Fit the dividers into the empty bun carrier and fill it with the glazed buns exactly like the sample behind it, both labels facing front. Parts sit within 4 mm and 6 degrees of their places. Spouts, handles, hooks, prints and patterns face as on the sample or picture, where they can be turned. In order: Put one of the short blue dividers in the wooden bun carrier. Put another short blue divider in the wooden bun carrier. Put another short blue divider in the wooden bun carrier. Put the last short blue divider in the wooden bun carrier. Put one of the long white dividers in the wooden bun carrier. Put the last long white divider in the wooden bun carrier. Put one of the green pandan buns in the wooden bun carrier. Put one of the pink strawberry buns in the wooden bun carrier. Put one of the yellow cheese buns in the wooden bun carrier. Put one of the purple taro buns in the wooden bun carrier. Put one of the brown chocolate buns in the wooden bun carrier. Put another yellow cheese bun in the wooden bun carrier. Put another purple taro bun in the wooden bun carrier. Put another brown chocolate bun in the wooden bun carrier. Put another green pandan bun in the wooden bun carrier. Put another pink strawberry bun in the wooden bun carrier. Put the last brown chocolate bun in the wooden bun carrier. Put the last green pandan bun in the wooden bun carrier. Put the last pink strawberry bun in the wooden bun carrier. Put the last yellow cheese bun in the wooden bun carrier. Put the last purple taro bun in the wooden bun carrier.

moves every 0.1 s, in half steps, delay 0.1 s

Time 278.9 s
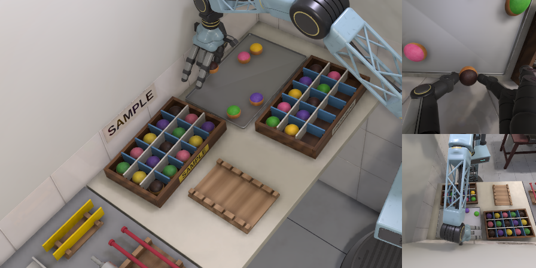C551 R463861618490599498441492420039t500466675i530613666m500529678r470612667e545750541

R524458475500506500500
R545462453498512498500
R562472434498520498500
R569488427498524498500e537432434
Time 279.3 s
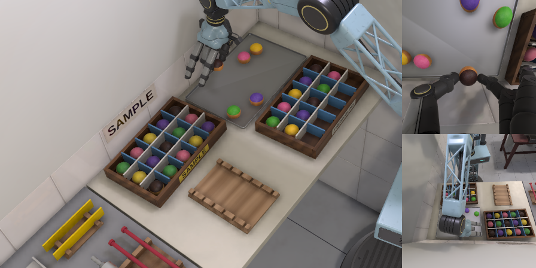C551 R472854609490599498434492425039t500466675i530613666m500528678r470612667e551738533

R572498424498524498500
R573498422499524496500
R575498422499524496500
R575498422499524496500
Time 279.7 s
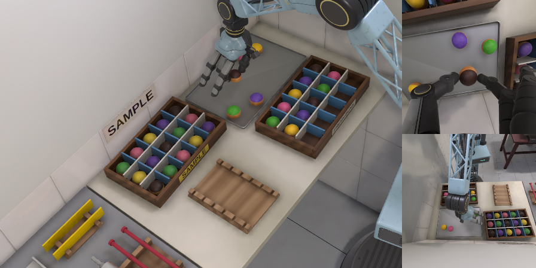C551 R488854592491600500421493439038t500466675i530613666m500528678r470612667e561725519

R573500422497526495500
R572500424497526497500
R572500424497524497500
R575498422497524497500e550464448
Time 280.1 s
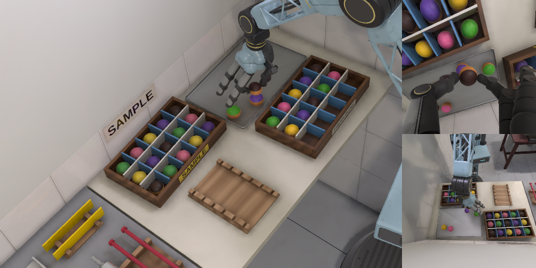C551 R503854576492600500411493455038t500466675i530613666m500528678r470612667e572715508

R572498424497524495500
R572500424499524496500
R572500424498524498500
R573498422497524497500
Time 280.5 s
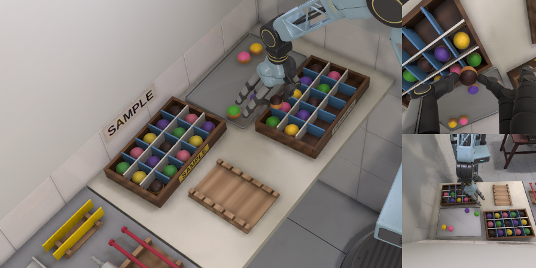C551 R519854559493600500404494472038t500466675i530613666m500528678r470612667e585708498

R573500422497522497500
R572502426497518497500
R567508431
R557514439
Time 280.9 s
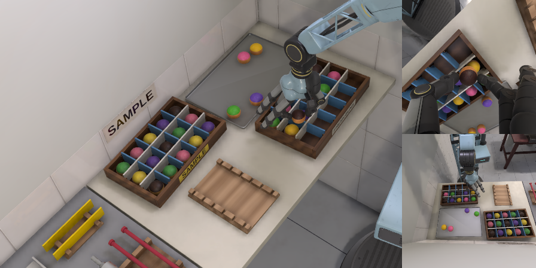C551 R535854543494600500401494484038t500466675i530613666m500528678r470612667e601703492

R538522457498502498500
R521522480
R506514493
R502504498500498500500
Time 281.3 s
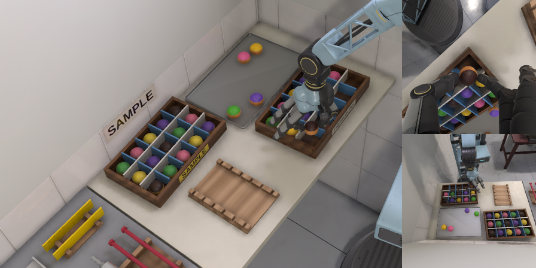C551 R540859537495600499401495485038t500466675i530613666m500528678r470612667e604703491

hold
hold
hold
R500500500
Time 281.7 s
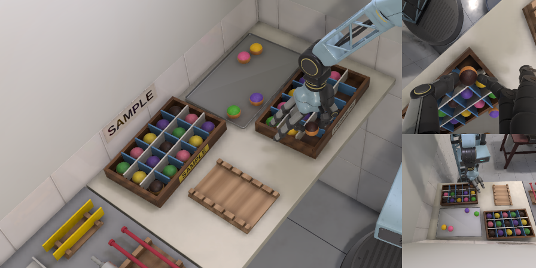C551 R540859537495600499401495485038t500466675i530613666m500528678r470612667e604703491

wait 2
R498512498m500499500
R497524495t500499500m500499500
R498526498m500501500
R500516500
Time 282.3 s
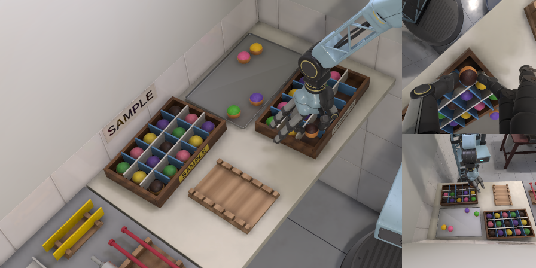C551 R540862537495600499401495485039t500466675i530613666m500528678r470612667e600703492

Rt500499500m500502500
R498498500t500497500i500503498m500504500r500503498
R496486499499500506500i500507495m500505500r500507494
R494478499497500514500t500499500i500508493r500509493
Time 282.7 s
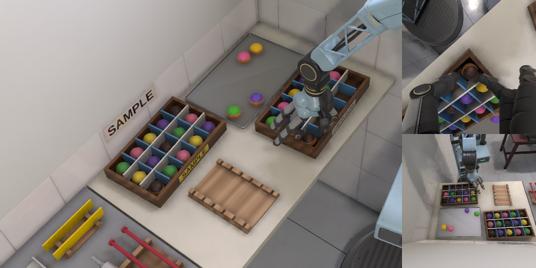C551 R540863537494600499401494485043t500465675i530615665m500531678r470614666e601703492

R484480497497500524500i500506495r500508493
R472488496495500530500i500505496r500506495
R470494495496500528500
R474496498497500522500i500505496r500503498
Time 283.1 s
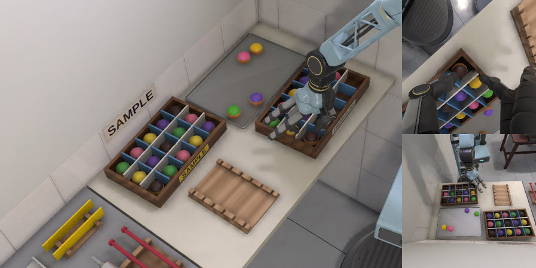C551 R535859536477597497404477485047t500464675i530621661m500534678r470623659e607702492

R486498499497500514500
hold
hold
hold
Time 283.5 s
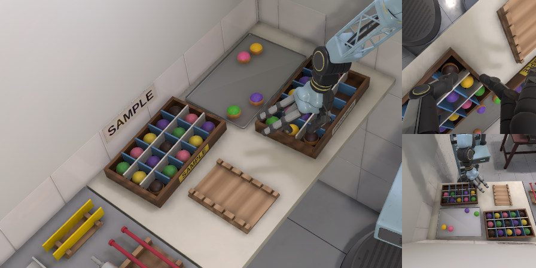C551 R532859536469595495406469485047t500464675i530624657m500534678r470623658e608702492

Rr500502498
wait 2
R498504510t500496501m500504500
R498508520t500492501m500508500
R500512520t500492500m500508500
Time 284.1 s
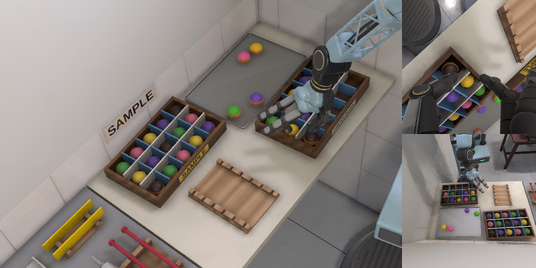C551 R532860538469595495406469485052t500461676i530625657m500537678r470623659e606703493

R501514513t500494500
R501514506
R500512502
R499506496
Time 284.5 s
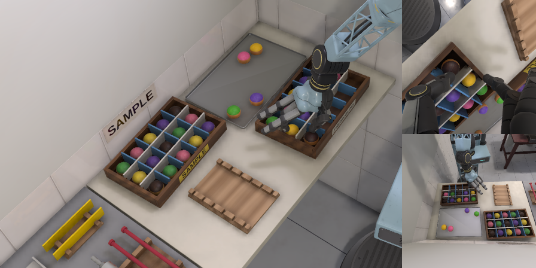C551 R532862540469595495406469485063t500456676i530625657m500542678r470623659e602703495

R498502491
R494502490
R496500491t500499500
hold
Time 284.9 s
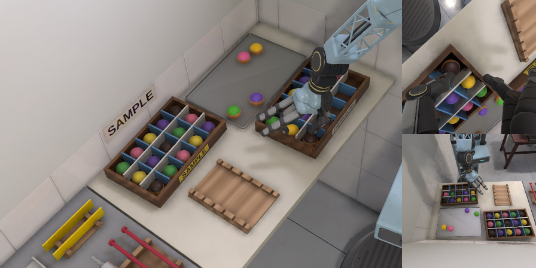C551 R531863538470595495406469485063t500456676i530625657m500542678r470623659e602703495

hold
hold
R498486502
R490470506500502500500
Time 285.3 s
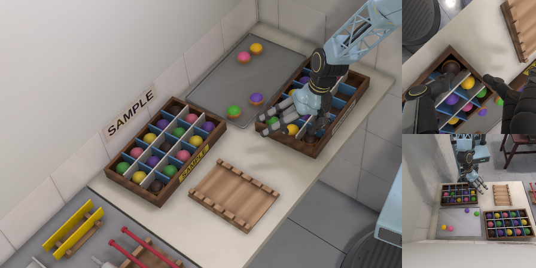C551 R531862538469595495406469485063t500455676i530625657m500542678r470623659e603703494

R471464520500508498500
R449468536501516494500
R432480547500526492500
R428490550500532490500e428516501
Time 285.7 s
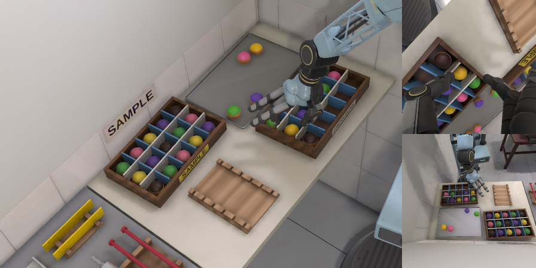C551 R522855544472596498404472496063t500455676i530625657m500542678r470623659e600704494

R425498551500534490500e415520498
R425500551500534490500
R427500553500534492500
R427500552500534492500
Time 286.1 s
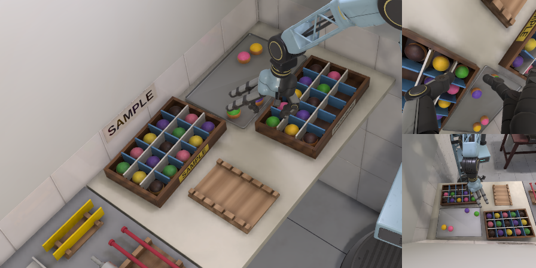C551 R506855556481598503404480521063t500455676i530625657m500542678r470623659e581709494

R427500552500534492500
R425500551498536491500
R427502552496536491500
R430510550496534491500e409556504
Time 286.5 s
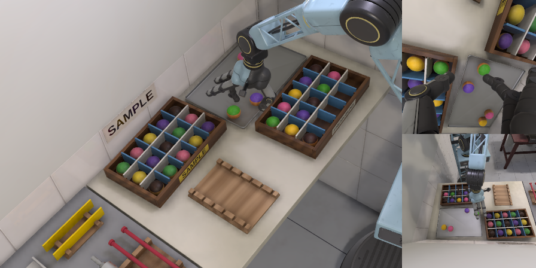C551 R490855566489599505412488546063t500455676i530625657m500542678r470623659e562718495

R437528543497526493500e416558510
R451544534498518498500e431552517
R475544521500510500500
R492534507
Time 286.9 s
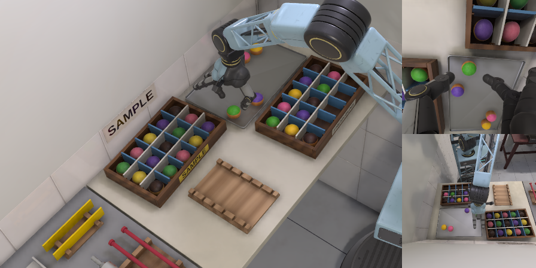C551 R480863574494600504420493559063t500455676i530625657m500542678r470623659e546730497

R500518498
hold
hold
hold
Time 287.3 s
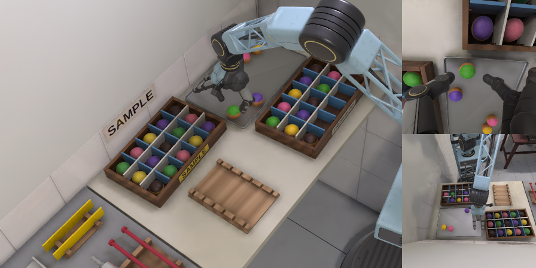C551 R480865574494600505420492559063t500455676i530625657m500542678r470623659e545730498

hold
R502508502t500503500m500497500r500502498
R502520502t500505500m500495500
R502532502
R502536502t500505500m500495500
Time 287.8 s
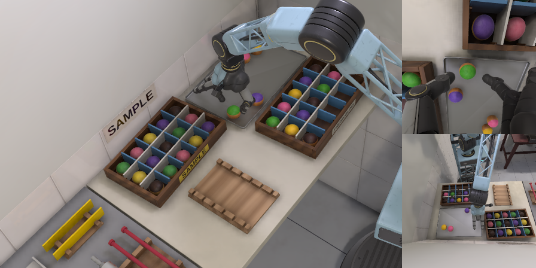C551 R480868574494600505420492559058t500458676i530625657m500539678r470622659e544732499

R500532500t500505500m500495500
R500522500t500505500m500495500
R500510500t500505500m500495500
Rt500505500m500495500
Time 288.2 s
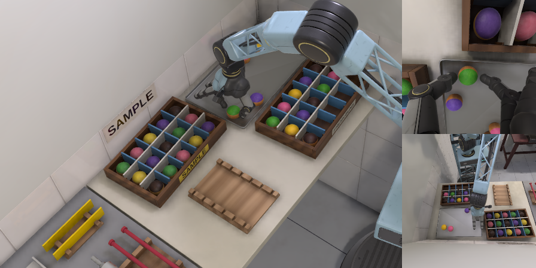C551 R480874574494600505420492559048t500463676i530625657m500534678r470622660e542734500

Rt500505500m500495500
Rt500505500m500495500
Rt500502499i500499501m500496499r500502498
Rt500502499i500495504m500495498r500499501
R500490500t500504499i500494505m500494498r500497502
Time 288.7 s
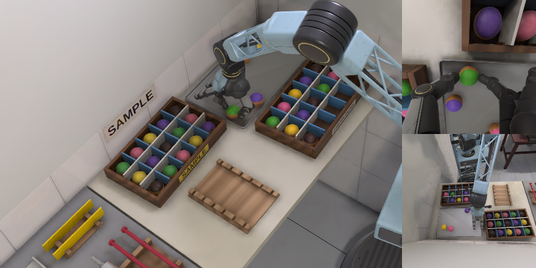C551 R480874574494600505420492559041t500466676i530624658m500530678r470621660e542734500

R500476500i500494505r500497502
R500458500i500493506r500497502
R500450500i500493505r500494504
R500456500i500496503r500493505
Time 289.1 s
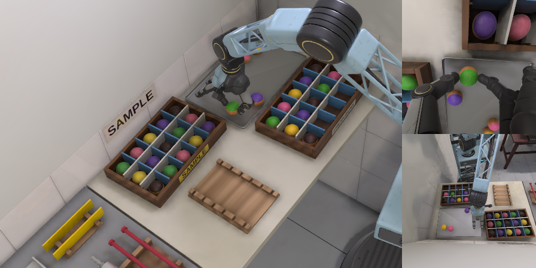C551 R480866574493600505420492559040t500467676i530616665m500530678r470617663e545730499

R500472498i500500499
R500486500i500498501
hold
hold
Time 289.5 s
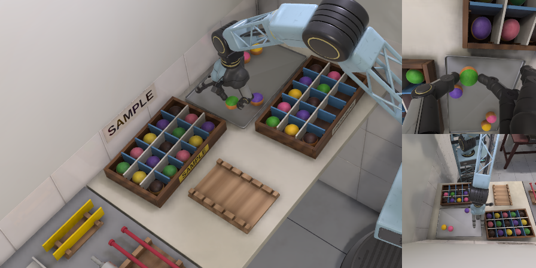C551 R480862574493600505420492559039t500467676i530613666m500530678r470611667e547729498

hold
hold
R500486500
R504470499500496500500
R529458490500488500500e536472487
